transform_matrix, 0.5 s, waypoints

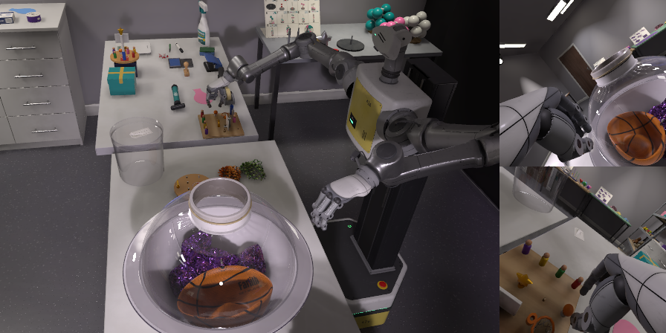R 586 -603 73, 4 0 -100, 100 -2 4, 19, tips 15 26 134, 16 76 136, 7 47 80, -11 43 71. L 505 551 397, 39 15 -91, -85 -31 -42, 8, tips 17 -38 134, 25 -62 136, 7 -63 135, -12 -64 131. Base. Camera 908 1290 1204, -21 -76 -62, -97 23 5
right matrix: 0.016 0.999 0.043 0.586 1.000 -0.016 0.002 -0.603 0.002 0.043 -0.999 0.073; gripper: 0.019; thumb: 0.015 0.026 0.134; index: 0.016 0.076 0.136; middle: 0.007 0.047 0.080; ring: -0.011 0.043 0.071
left matrix: 0.340 -0.853 0.395 0.505 -0.940 -0.307 0.147 0.551 -0.005 -0.421 -0.907 0.397; gripper: 0.008; thumb: 0.017 -0.038 0.134; index: 0.025 -0.062 0.136; middle: 0.007 -0.063 0.135; ring: -0.012 -0.064 0.131
base: 0.000 0.000 0.000

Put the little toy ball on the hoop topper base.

right matrix: 0.016 0.999 0.043 0.585 1.000 -0.016 0.001 -0.599 0.002 0.043 -0.999 0.043; gripper: 0.018; index: 0.016 0.075 0.136
left matrix: 0.340 -0.854 0.395 0.505 -0.940 -0.307 0.147 0.551 -0.004 -0.421 -0.907 0.397; thumb: 0.016 -0.038 0.134; index: 0.025 -0.063 0.136
